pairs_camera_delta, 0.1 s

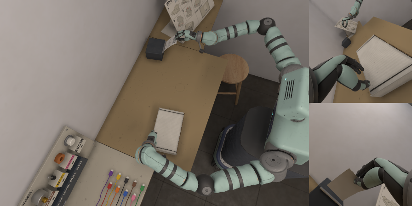R 134 -389 1204, -76 7 65, -62 -40 -68, 0, tips 13 33 104, 18 41 104, 3 41 105. L -1 196 1041, 8 37 93, -9 93 -36, 30, tips 13 -18 104, 18 -61 106, 3 -61 105. Base. Camera 1977, -8 -37 -93

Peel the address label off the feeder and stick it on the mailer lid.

R: position x=-2 y=+22 z=-10 rotation rx=+0.0 ry=+0.1 rz=+0.0 thumb thumb_x=+1 thumb_y=+10 thumb_z=-4 index index_x=-1 index_y=-6 index_z=-3 middle middle_x=+1 middle_y=-3 middle_z=-2 | L: position x=+0 y=-1 z=+0 grip=-1 thumb thumb_x=+0 thumb_y=+0 thumb_z=+0 index index_x=+0 index_y=+0 index_z=+0 middle middle_x=+0 middle_y=+1 middle_z=+0 | base forward=+0 left=+0 turn_left=+0.0
